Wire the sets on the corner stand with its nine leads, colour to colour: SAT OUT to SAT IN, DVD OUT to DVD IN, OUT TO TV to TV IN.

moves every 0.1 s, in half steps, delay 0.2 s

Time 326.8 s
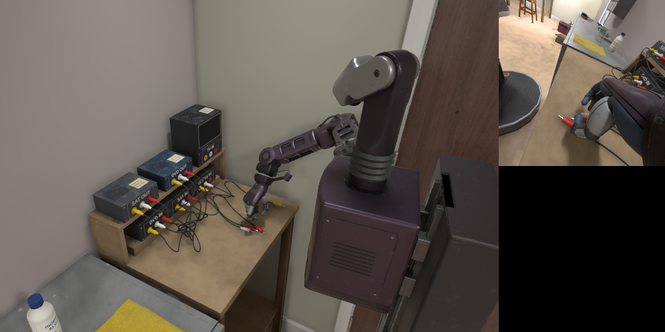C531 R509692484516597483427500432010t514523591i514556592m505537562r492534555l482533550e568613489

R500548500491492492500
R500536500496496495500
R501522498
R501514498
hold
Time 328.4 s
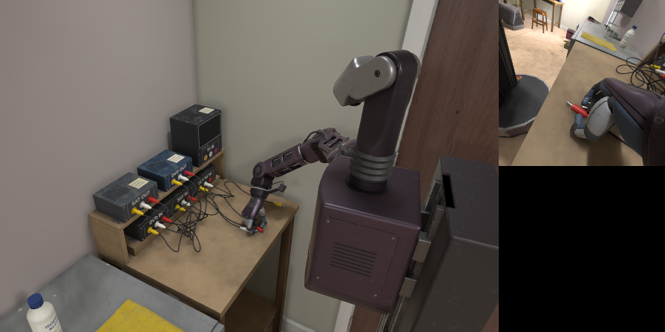C531 R510705484524594477432499427010t514523591i514556592m505537562r492534555l482533550e557624488

R501506498509500508500
R501504498511500509500r500500501
R503502499511500509500
R501502498508500507500r500499500
hold
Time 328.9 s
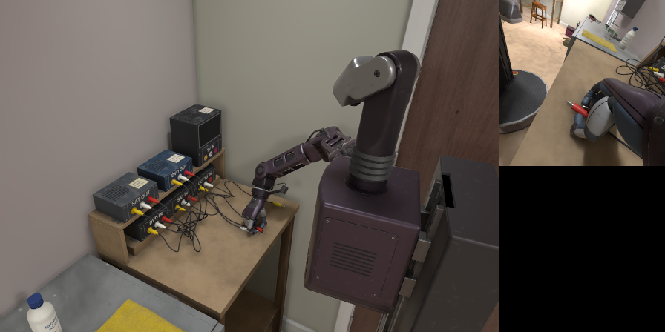C531 R510706484519596482432500427010t515524590i514556592m505537562r492534556l482533550e560622488

R500502500r500500499
Ri500499500
hold
hold
Rt500504501i501495501
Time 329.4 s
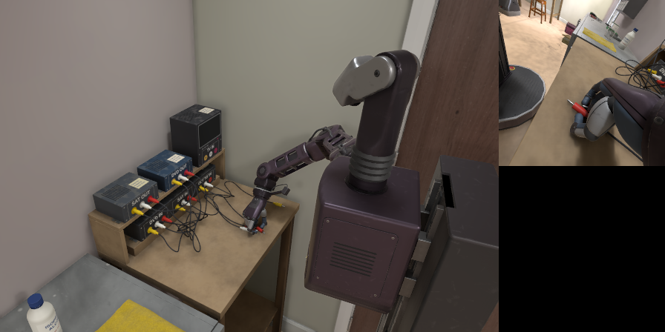C531 R510706484516598485432500427010t515524590i515556591m505537562r492534556l482533550e562622488

hold
hold
Rt500498500i500499500
Rt500503498i501495497m500500499r500500499
Rt500508496i501490495m500500497r500500497l500500498
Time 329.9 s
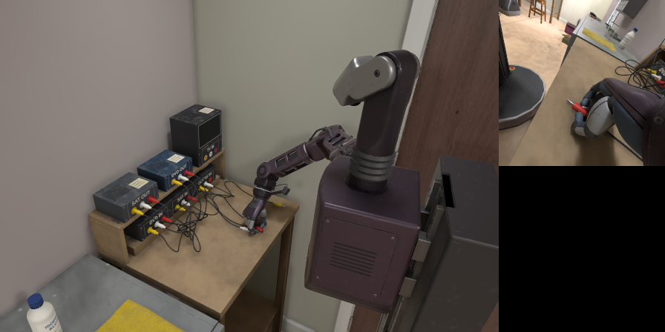C531 R510706484516598485432500427005t515526591i515552592m505537562r492534556l482533550e562621488

Rt501512494i502488493
Rt501511495i502490495m500500497l500500498
Ri501492497m500500497r500500498l501500498
Rt501507498i500494498r500500498
R499498497t501505499i500495498m500500497r500500498l500500498
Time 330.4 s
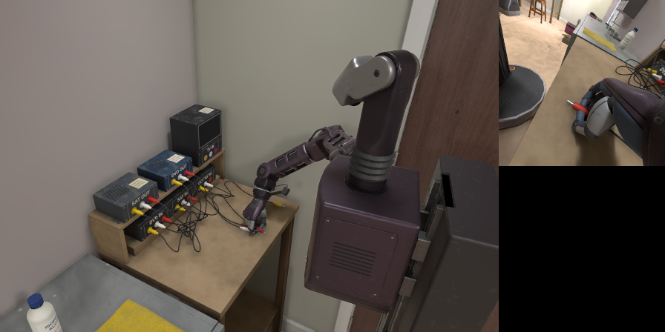C531 R510706484516598485432500427001t515529589i517547590m505537559r492534553l482533548e562622488

R499496497t501506498i501494497r500500498l500500498
R498492499t501505498i500495497m500500498r500500498
R498482499501502498500t501503498i500496498m500500498r500500498l500501498
R495472504503512495500r500501498
R490462513506528490500m500501498
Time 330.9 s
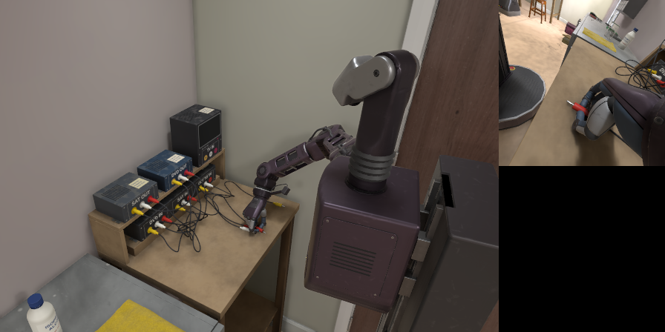C531 R510706484516598485432500427001t515529589i516548591m505537555r492534550l482533545e562621488

R481456524507546484500t501506498i501495498l500501499e512464507
R473454533507568476500
R463458539505584475500i501494498r499501499
R458466540502596478500t501507497i501493496
R457474542499600483500t501509496i501491495
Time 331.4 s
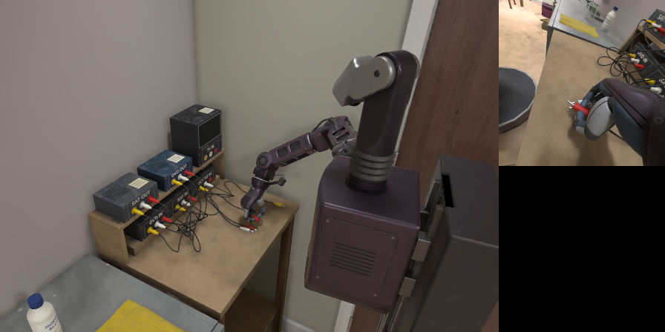C531 R506696489523596483413512452002t515529589i516548591m505538553r492534548l482535543e565614489

R457484542494604490500t502510496i502490495r500501499
R459492545493604496500t502511495i502490494
R464496553493606500500t502512494i502488493
R470498561492606502500
R475500569490606501500t502513494
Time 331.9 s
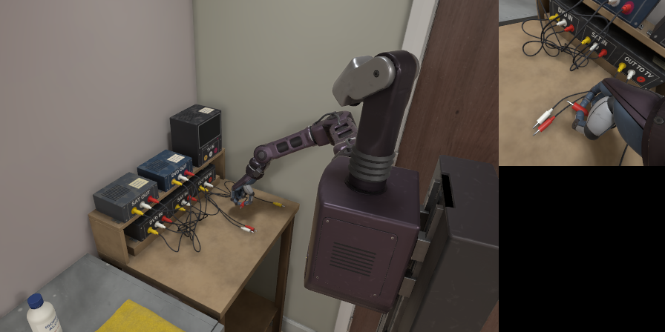C531 R495690500512592463410526535001t515529590i516547591m505538553r491536547l482535543e566611490

R478502573489606503500e467502504
R478500573487606502500
R477500570486604503500
R474500564486598503500
R468504553488586504500
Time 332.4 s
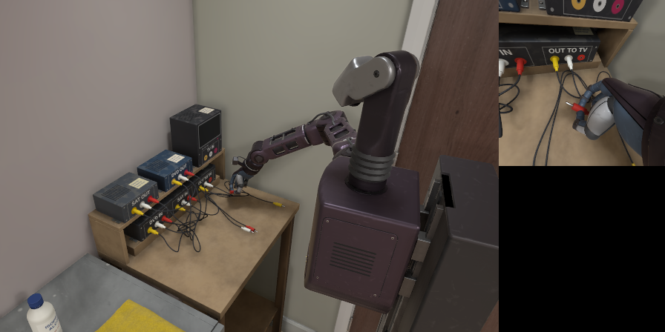C531 R487690518472588462474532591000t514530590i518547591m505538553r491536547l482535543e560611490

R463506543492570505500
R463510531496550502500
R463512522497534501500t504513493i500487492
R470512515500520500500
R479508508500512500500t504509496i500491495
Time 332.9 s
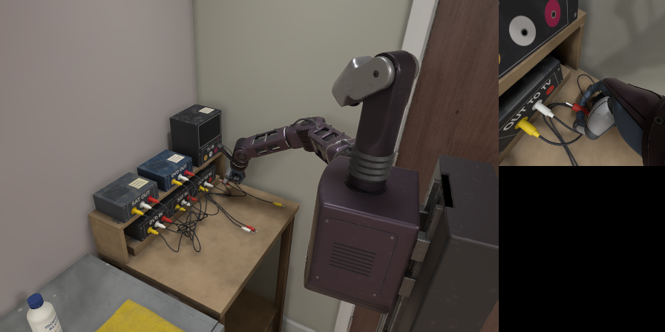C531 R478691532448584481536541584000t514530590i518547591m505538553r491536547l482535543e545616489

R489504503t503506498i500494497
R497502501502502501500t502506498
hold
R501498498i500494497
hold
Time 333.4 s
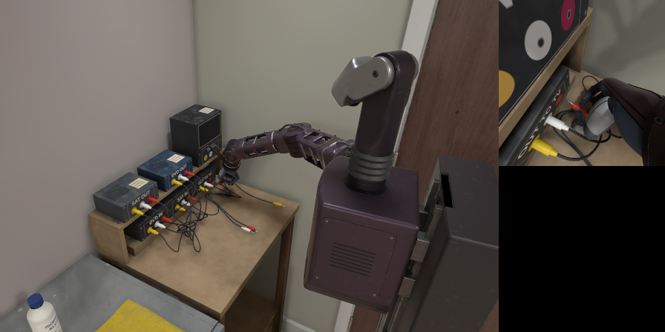C531 R473693535447583486544541580001t517529591i516547592m505538553r491536547l482535543e537619486

hold
hold
hold
hold
hold
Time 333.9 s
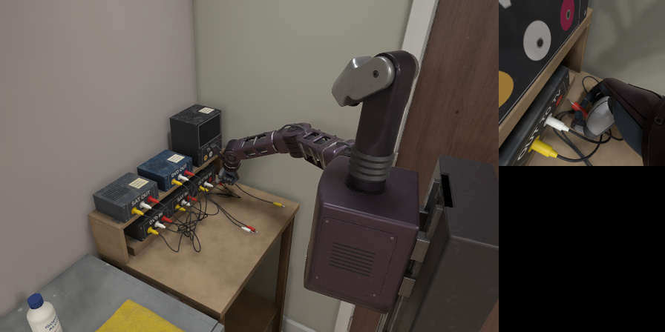C531 R473693535446583487544541580001t517529591i515548592m505538553r491536547l482535543e537619486

R502496497
hold
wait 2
R498498499499494497500
R496498500499486495500t499507497
R493498500498480492500
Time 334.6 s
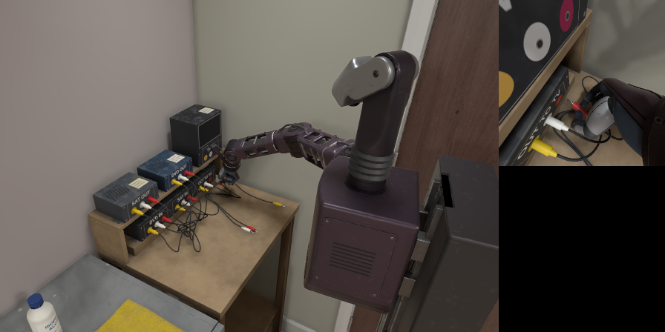C531 R473693535447584487544541580001t517529591i515548592m505538553r491536547l482535543e537619486

R491498499498478492500
R490498501497482493500
R490498501498490496500
R492498502501496498500
R495498501
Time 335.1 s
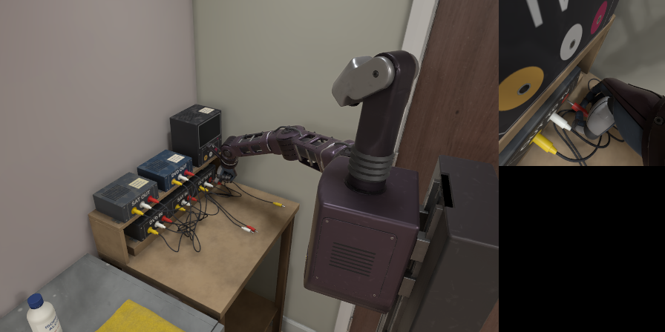C531 R471693536455586476533541585001t515529591i515548592m505538553r491536547l482535543e532621484

hold
hold
hold
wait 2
R499496497501504503500
R499496497503508507500
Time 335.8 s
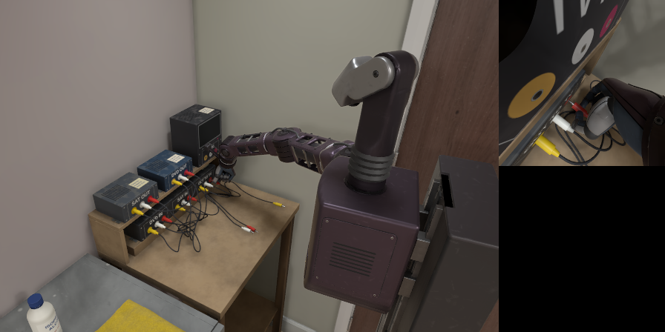C531 R470693537455586477533540586001t515529591i515548592m505538553r491536547l482535543e529622483

R499496497504512509500
R499498497504514512500
R499498497504516512500
R498496496504516512500
R498496499504514509500i501493496
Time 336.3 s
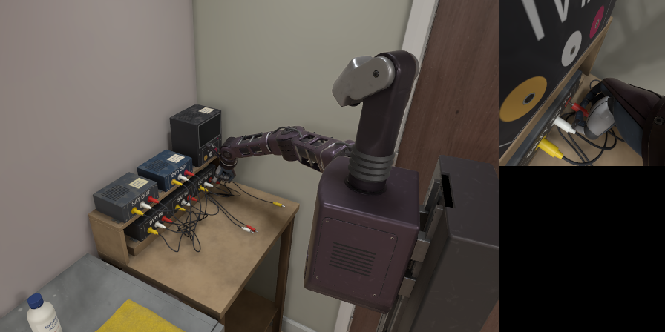C531 R469693537449584482537540584001t515529591i515548592m505538553r491536547l482535543e532621484

R499496497504512509500t502508496i502492495e507492504
Rt502510495i502491494
Rt502511494i502489493
Rt502512494i502488493
R497498498t502513493i502486491
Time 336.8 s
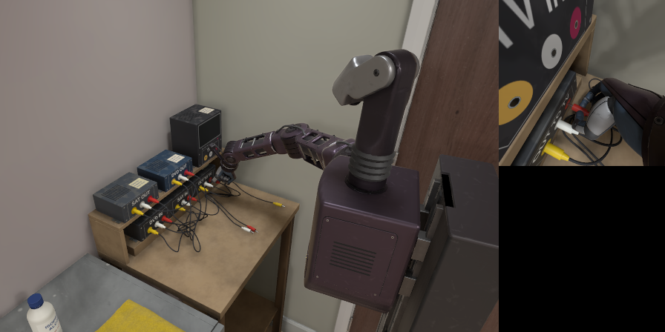C531 R469693537440580491543541581001t515529590i516548592m505538553r491536547l482535543e535620486

hold
hold
hold
R498498499500502500500
R496498500t503519489i504481486
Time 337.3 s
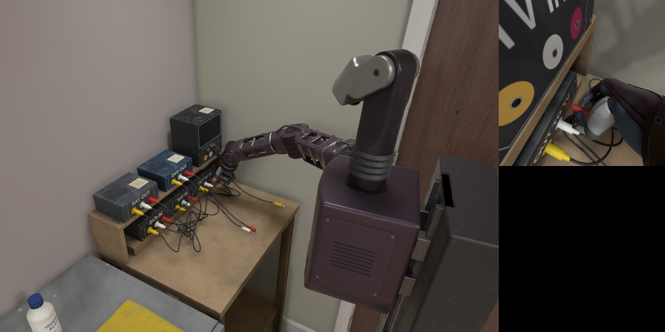C531 R469693537440580491543541581001t515530590i515548592m505538553r491536547l482535543e535620486

R493498500499504497500t504523485i505478482
R488498500499504497500t505523484i506477481
R486496501499506497500t505523484
R486498501501506498500
R486496501502508501500
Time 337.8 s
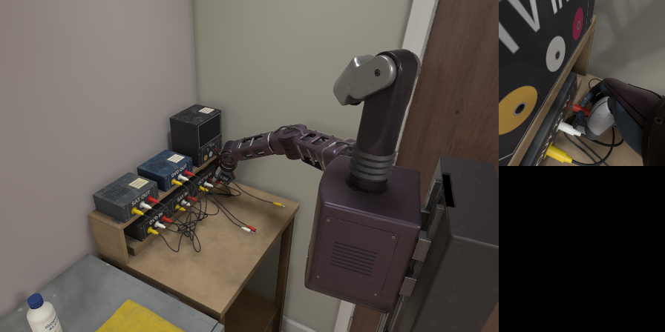C531 R468693538441580492546541579000t514530590i515548592m505538553r491536547l482535543e533620485

R484496500502508501500
R483496501499506502500
R481496500499504502500
hold
R487498499502500501500
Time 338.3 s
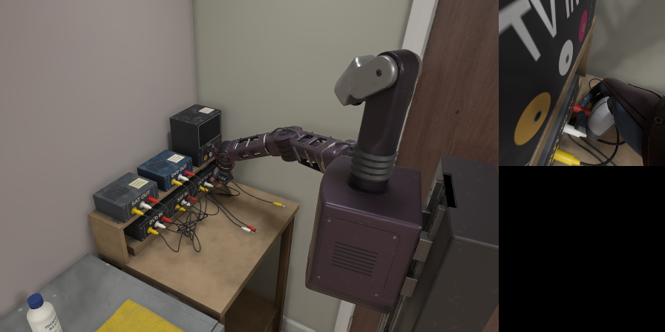C531 R467693538441581497551540576000t512531590i515548592m505538553r491536547l482535543e529621483

hold
hold
R486496496
R483496497
R482496499
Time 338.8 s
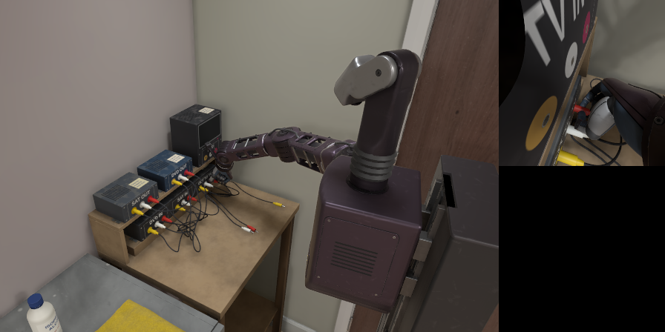C531 R466693539441580498552540575000t512531590i515548592m505538553r491536547l482535543e528621483

R485498498t508523484i506477480
R493498496t507522484
R503498495
R506498494
hold
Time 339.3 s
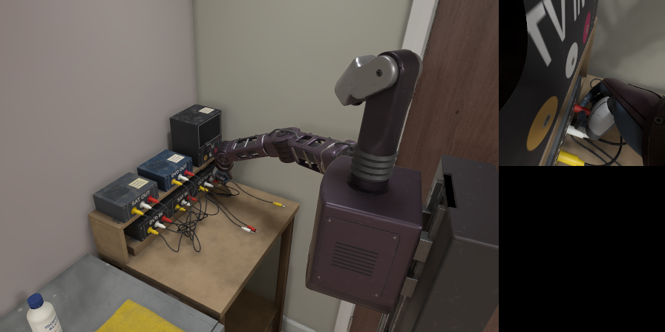C531 R466693539440580498552540575000t512531590i515548592m505538553r491536547l482535543e528622483

hold
R500498496t504518488i504481487
R498498496t501507497i501493497
Rt500499500i500501500
Rt500497500i500503500
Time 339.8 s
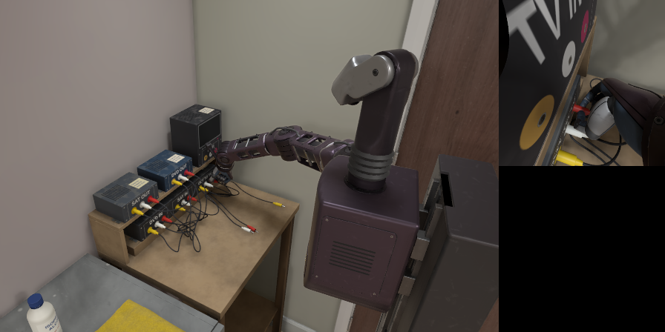C531 R466693539440580497551541576000t513531590i515548592m505538553r491536547l482535543e530621484

Rt500495500i499504499
R502498497t501492501i499507499m500499504r500499503l500499503
R507494497500498500500t501495500m500500505
R514488497500494500500i500503500m500500505r500498506l500498505
R524480495500488500500t501500500m500500505r500499503l500500503
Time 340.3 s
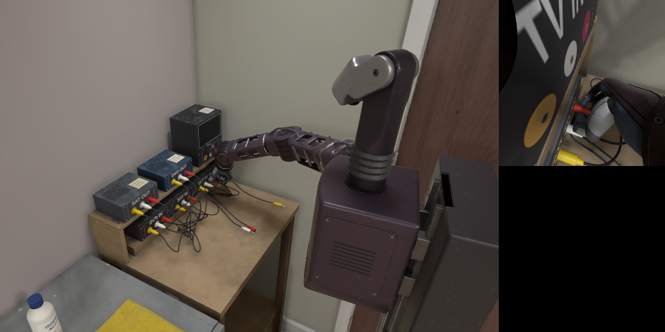C531 R466693538440580497551541576008t513525591i515553592m505537553r492536547l482535543e530621484

R536474491501482498500i500499500m500499504l500500502
R556474484501476491500m500499503r500500502l501500501
R577476476500474484500m500500502r500500503
R596486468501476475500r500500502l500500501
R609496462502480466500r500500502l500500501
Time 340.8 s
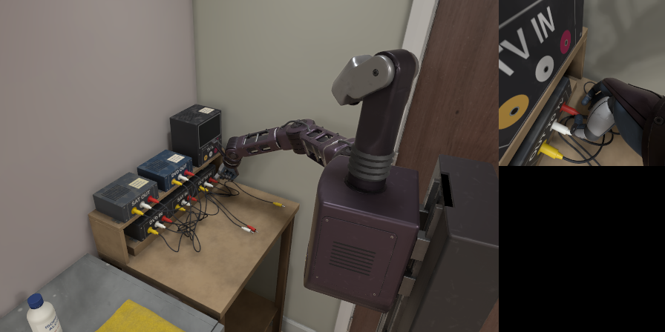C531 R474688537443582490543539582011t514523591i514556592m505536561r492534553l482533548e541616488

R614504461502486457500e561474506
R616508462504490451500
R617512460503492448500l500500501
R614512461505492449500
R608514464504494454500
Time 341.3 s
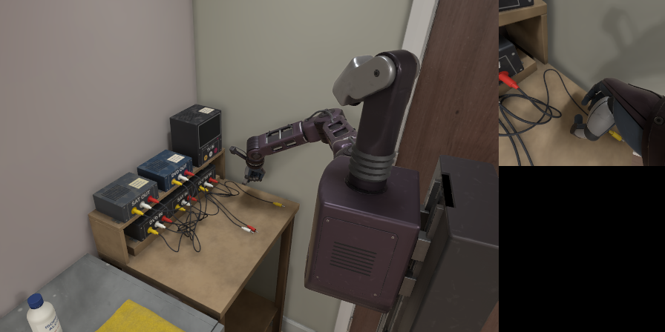C531 R502688528473595485539525589011t514523591i514556592m505537562r492534556l482533549e561609491

R596516468502494457500
R574516474502496466500
R551516481503496476500
R527512490501498487500
R510508494
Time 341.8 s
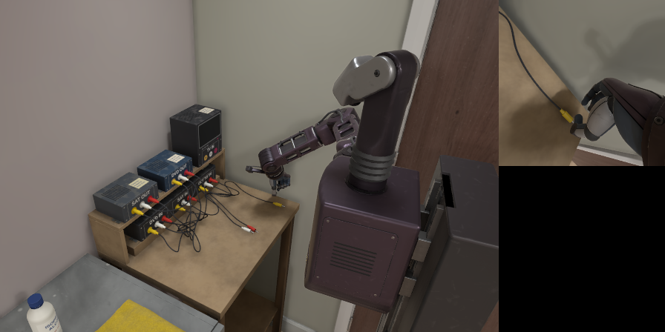C531 R529692520512599488540506591011t514523591i514556592m505537562r492534556l482533550e569608490

hold
hold
hold
hold
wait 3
R498500499
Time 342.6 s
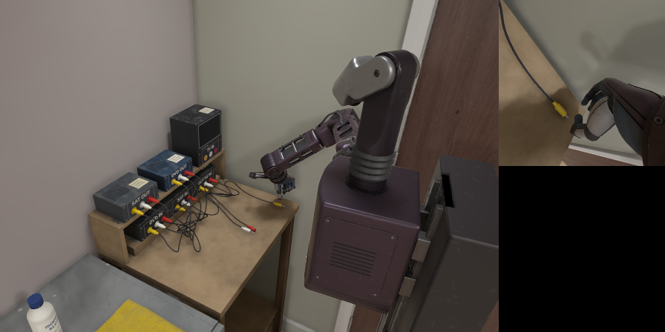C531 R533694519517598488539504592011t514523591i514556592m505537562r492534556l482533550e569609490

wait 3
R494518499501504498500
R489536498501510498500
R487546499500510500500
R491544499500508500500e462518501
R494532499
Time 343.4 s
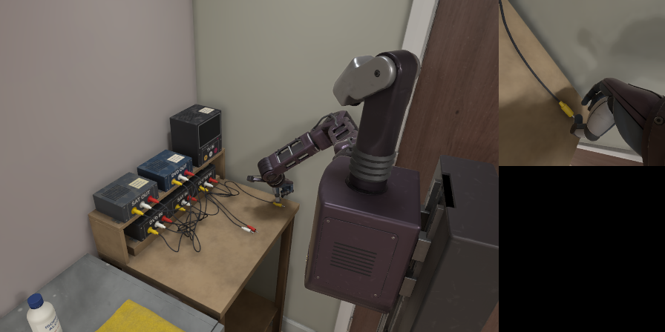C531 R531699519518598488543503590011t514523591i514556592m505537562r492534556l482533550e565611490

R497518498502502501500
R501508498
hold
hold
hold
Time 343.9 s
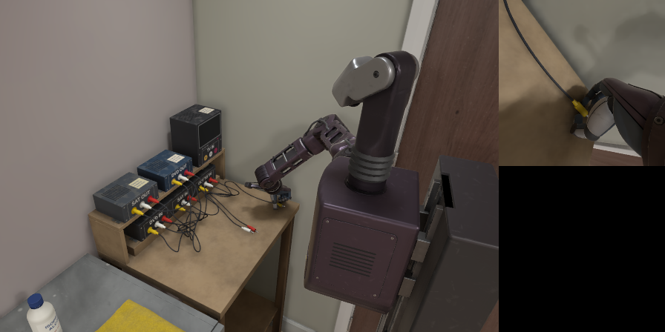C531 R530705519517598488546503589010t514523591i514556592m505537562r492534556l482533550e559614490

hold
R502500497t501505500i501495500
hold
R502500497t500504500i500495500
Ri500495500
Ri501495500
Rt500497499i500499500
Rt500502497i500498498m500500499r500500499l501500499
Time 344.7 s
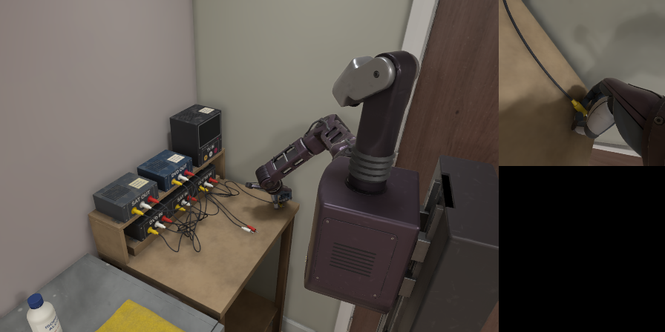C531 R531706519517598488546503589003t515528591i515550591m505537562r492534556l482533550e560614490

Rt501507496i501495496m500500497r500500497l501500498
Rt501509496i502492495
Rt501507497m500500497l500500498
R499494497t501508497i501491496m500500497r500500498l500500498
R499490497r500500498
